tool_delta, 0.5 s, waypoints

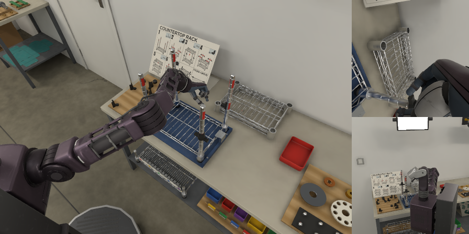R 82 721 690, 50 76 -42, 59 6 80, 13, tips 12 22 104, 12 58 105, 6 37 58, -8 35 51, -19 34 46. Base. Camera 934, -5 76 64, 100 6 0

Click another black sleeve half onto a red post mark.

R547389459493523485501t500500500i500501500m500500503r500499505l501499504 B500500500
